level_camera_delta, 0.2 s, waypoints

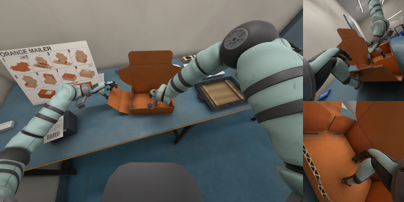R 13 539 371, 0 100 1, -38 -1 92, 59, tips 12 3 104, 17 75 105, 3 75 105. L -198 444 360, 67 74 10, -59 61 -53, 31, tips 12 -9 91, 13 -69 92, 5 -37 62. Base. Head 0 46. Camera 553, 0 83 56, 100 0 0

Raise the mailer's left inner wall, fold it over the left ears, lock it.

R501513498499499500499t501501501i501500500m500500500 L526479503500501497499t500500500i500500500m500500500 B500500500
